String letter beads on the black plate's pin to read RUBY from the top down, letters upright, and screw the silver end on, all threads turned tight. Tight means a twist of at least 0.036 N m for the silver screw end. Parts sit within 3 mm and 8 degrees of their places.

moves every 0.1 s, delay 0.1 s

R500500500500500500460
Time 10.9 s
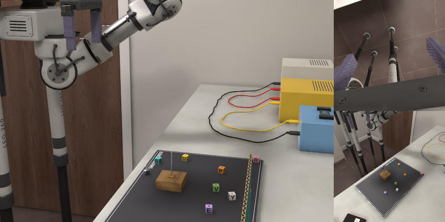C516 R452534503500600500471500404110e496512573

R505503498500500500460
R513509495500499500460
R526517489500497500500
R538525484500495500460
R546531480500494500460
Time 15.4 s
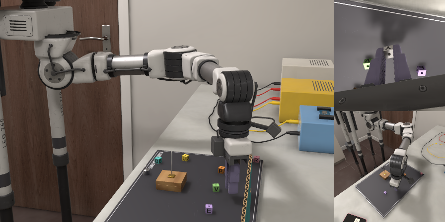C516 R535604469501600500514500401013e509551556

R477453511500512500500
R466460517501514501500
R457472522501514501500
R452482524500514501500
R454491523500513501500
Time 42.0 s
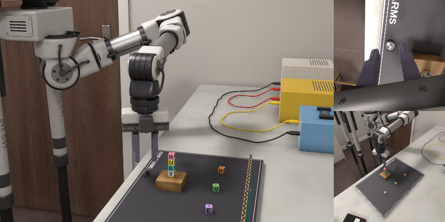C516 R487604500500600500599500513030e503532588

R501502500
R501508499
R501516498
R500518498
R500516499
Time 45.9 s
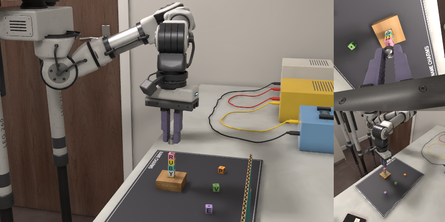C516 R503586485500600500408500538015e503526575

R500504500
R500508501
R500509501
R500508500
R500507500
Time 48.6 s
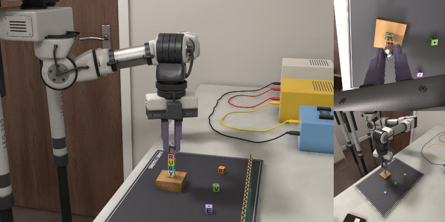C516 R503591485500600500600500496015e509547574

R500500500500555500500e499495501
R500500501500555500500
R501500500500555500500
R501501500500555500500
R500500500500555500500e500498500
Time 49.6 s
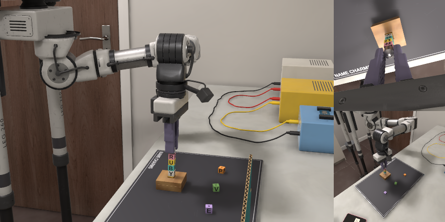C516 R503591485500600500451500413015e509548574

R500500500500555499500
R500500500500555499500
R500501500500551500500
R500500500500532500500
R500500500500512500500
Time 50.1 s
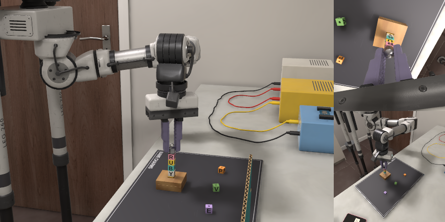C516 R503591485500600500401500483015e509549574

hold
hold
R500500500500500500510
hold
hold
hold
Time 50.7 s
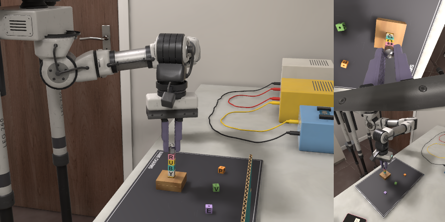C516 R503591485500600500401500485025e509549574

R500500500500496500500
R500500500500478500500
R500500500500457500500
R500500500500447500500
R500500500500445500500
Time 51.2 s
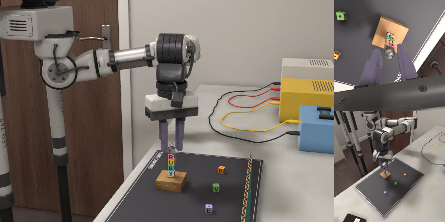C516 R503591485500600500416500445025e509546574

R500500500500445500500
R500500501500445500500
R500500500500445501500
R500500500500445500500
R500500500500445500500
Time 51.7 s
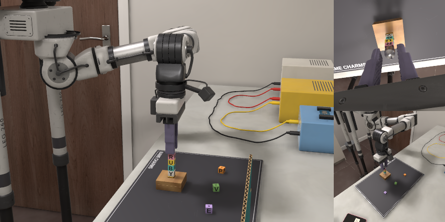C516 R503591485500600500503500400025e508540574

R500500500499445500500
R501500500499445500500
R500500500500445500500
R500500500500445500500
R500500500500445500500
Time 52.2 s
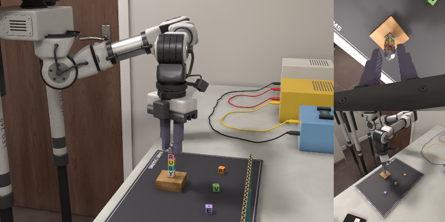C516 R503591485500600500587500451025e505533575

R500500500500445500500e498495501
R500500500500445500500e499499501
R500500500499445500500e499498501
R500499500500445500500e501502501
R499500500500445500500
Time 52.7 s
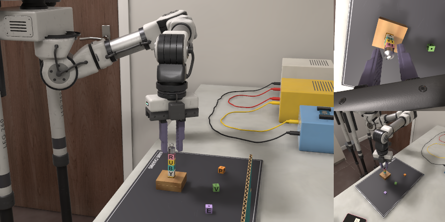C516 R503591485500600500587500549025e505531575

R500501500500445500500e500501500
R500500500500445500500e501504501
R500500500500445500500
R500500500500445500500e501501500
R500499500500445500500e501502501
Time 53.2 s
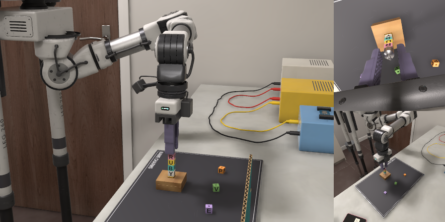C516 R503591485500600500504500600025e505531575

R500500500500445500500e500500500
R500500500500445500500e500501500
R500500500500445500500e500500500
R500500500500449500500
R500500500500468500500
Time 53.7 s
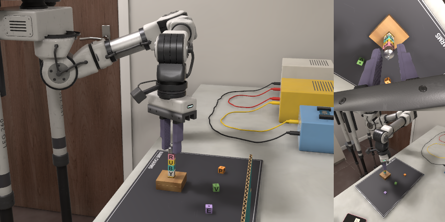C516 R503591485500600500417500555025e504530575

R500500500500488500500
hold
R500500500500500500475
hold
hold
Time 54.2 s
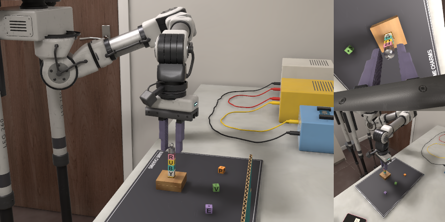C516 R503591485500600500408500538024e504529575

hold
R500500500500504500500
R500500500500523500500
R500500500500544500500
R500500500500554500500
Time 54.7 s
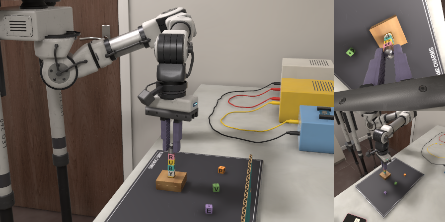C516 R503591485500600500419500559015e505532575

R500500500500555500500
R500500500500555500500
R500500500500555500500e505517499
R500500500500555500500
R500501500500555500500
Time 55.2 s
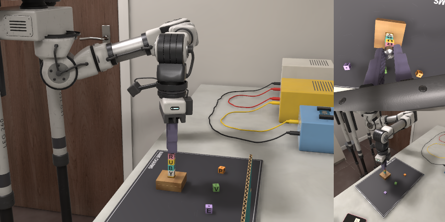C516 R503591485500600500508500600015e507540575

R500501500500555500500
R499500500500555500500
R500500500500555500500
R500500500501555500500
R500500500501555500500e502512497
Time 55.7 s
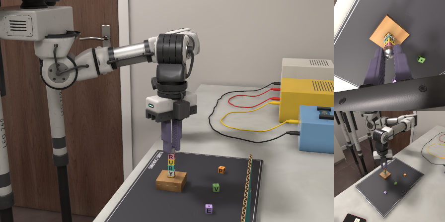C516 R503591485500600500589500545015e509545574

R500500500500556500500
R500500501500556500500e500501501
R500500500500555500500e499493501
R500500500500555500500
R500500500500555500500
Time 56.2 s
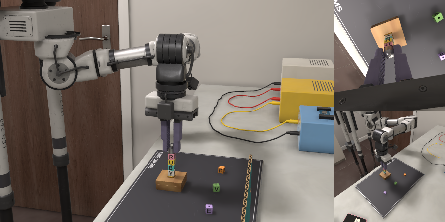C516 R503591485500600500584500446015e509547574

R500501500500555500500
R500500500500555500500e499495500
R500500500501555500500
R500500500500555500500
R500501500500556500500
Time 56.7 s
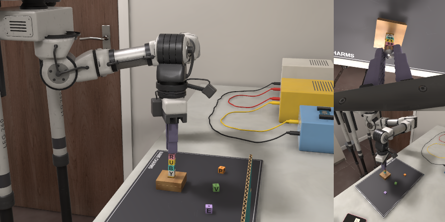C516 R503591485500600500498500400015e509548574

R500500501500556500500e500500500
R500500500500555499500e498488502
R500501500500555499500
R500500500500555500500
R500500500501551500500
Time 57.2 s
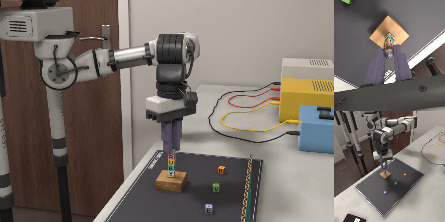C516 R503592485500600499413500451015e509548574

R500501500500532500500
R500500500500512499500
hold
hold
R500500500500500500510
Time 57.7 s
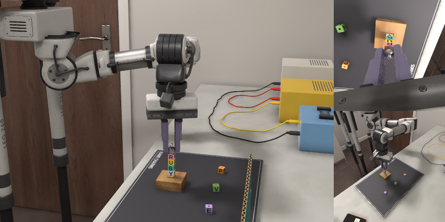C516 R503592485500600500401500487015e509549573

hold
hold
hold
hold
hold
R500500500500496500500
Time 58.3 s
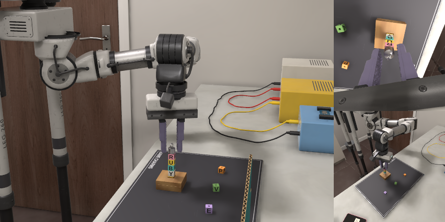C516 R503592485500600500401500488025e509549573

R500500500500477500500
R500500500500457500500
R500500501500447500500
R501500500500445500500
R501500500500444500500
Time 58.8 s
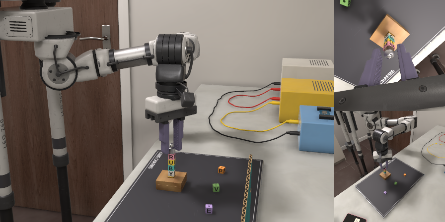C516 R503592485501600500435500424025e508545574

R500500500500444501500
R500500500499445500500
R500500500500445500500
R500500500500445500500
R500500500500445500500
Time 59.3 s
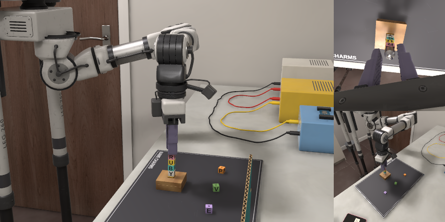C516 R503592485500600500532500405025e507539575

R500500500499445500500
R500500500499445500500
R500499500500445500500
R499500500500445501500
R500500500500445500500e500499500
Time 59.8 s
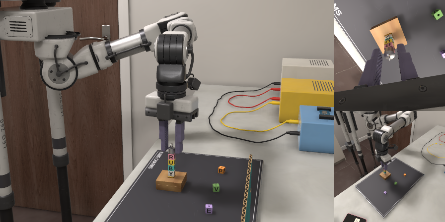C516 R503592485500600500598500478025e505531575

R500500501500444500500e501502501
R500500500500444500500
R500499500500445500500e500500500
R500499500500445500500e501503500
R500501500500445500500e500499501
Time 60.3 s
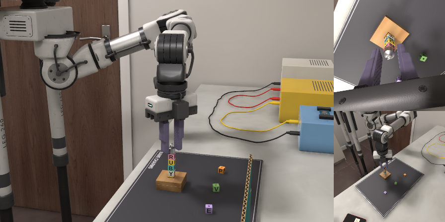C516 R503591485500600500569500573025e505532575

R500500500500445500500e500500500
R500500500500445500500e500500500
R500500500500444500500e500501500
R500500500500444500500e500501500
R500500500500445500500
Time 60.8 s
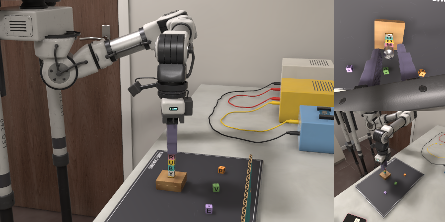C516 R503591485500600500473500596025e505532575

R500499500500445500500e501502500
R500499500500445500500e501502500
R500501500500449500500
R500500500500468500500
R500500500500488500500
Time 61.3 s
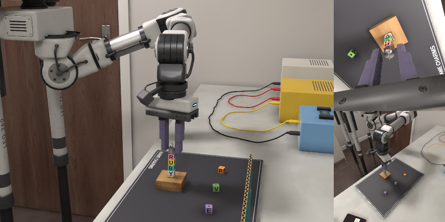C516 R503591485500600500408500540025e504529575

hold
R500500500500500500475
hold
hold
hold
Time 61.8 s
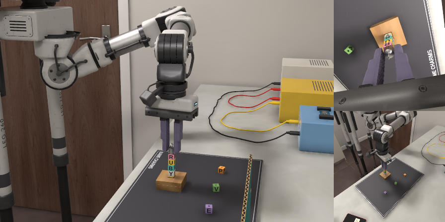C516 R503591485500600500408500538015e504529575

R500500500500504500500
R500500500500523500500e504510500
R500500500500543500500
R500500500500553500500
R500500500500555500500
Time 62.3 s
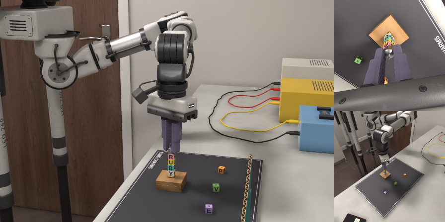C516 R503591485500600500440500580015e506534575

R500500500500555500500
R500500500500555500500
R500500500500556500500e504516498
R500500500500556500500
R500501500500555500500
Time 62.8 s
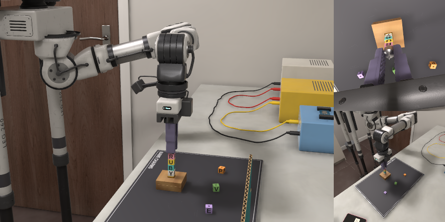C516 R503591485500600500538500593015e508541575

R500500500500555500500
R500500500500555500500
R500500500500555500500
R500500500500555500500
R500500500500555500500
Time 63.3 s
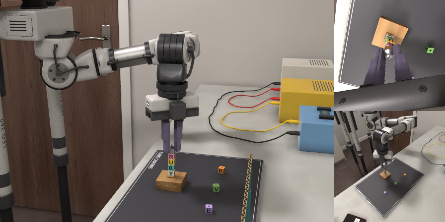C516 R503591485500600500599500516015e509546574

R500500500500555499500e500499500
R500500500500555499500
R500500501501555500500
R500501500501556500500
R500501500500556500500e500501500
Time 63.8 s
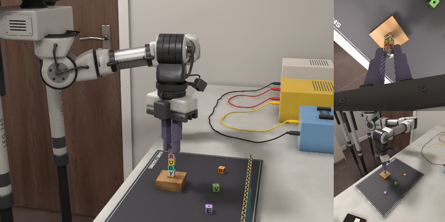C516 R503592485500600500564500424015e509549574

R500500500500555500500e498489502
R500500500500555500500
R500500500500555500500
R500500500500555500500
R500500500500555499500e500499500
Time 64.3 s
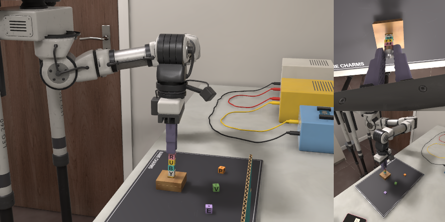C516 R503591485500600500468499405015e509549574

R500500500500555499500e499493501
R500500501500555500500
R500501500501555500500
R500501500501552499500
R500500500500533499500
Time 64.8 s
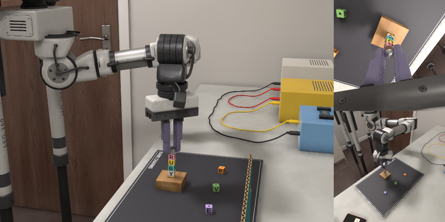C516 R503592485500600500403500477015e509549573

R500500500500512500500
hold
hold
R500500500500500500510
hold
hold
